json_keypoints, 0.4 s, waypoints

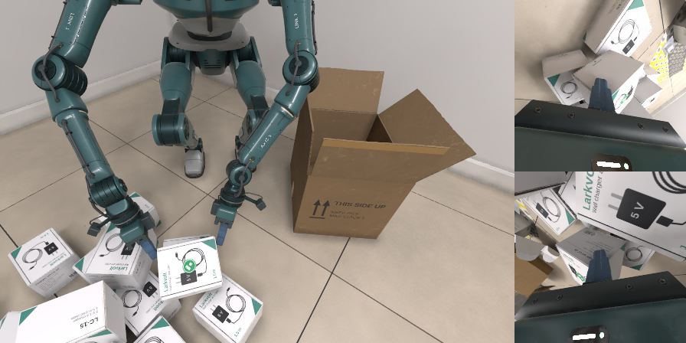R 526 -204 222, 33 30 -90, -88 -25 -41, 0. L 510 -24 220, 42 -31 -85, 84 -23 50, 0. Camera 891 -6 860, -70 15 -70, 17 99 4
{"right": {"points": [486.9, -240.5, 329.3, 534.9, -201.6, 225.9, 517.4, -206.6, 217.8]}, "left": {"points": [459.7, 13.8, 322.5, 518.6, -25.9, 225.3, 501.9, -21.2, 215.3]}}

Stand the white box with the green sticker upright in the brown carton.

{"right": {"points": [486.2, -232.7, 342.2, 533.5, -190.8, 239.7, 516.0, -196.0, 231.5]}, "left": {"points": [457.9, 8.4, 337.3, 516.5, -34.3, 241.1, 499.8, -29.6, 231.0]}}
